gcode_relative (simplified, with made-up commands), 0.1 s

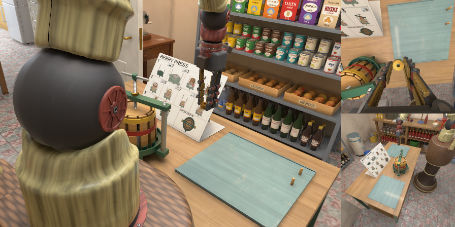R 617 116 267, 2 0 -100, -18 -98 0, 31. Base. Camera -144 -268 678, 72 50 -48, 59 -81 4

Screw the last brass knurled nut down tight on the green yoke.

G91 G1 X-17.1 Y22.2 Z8.6 A0.0 B0.0 C4.0 S22.0
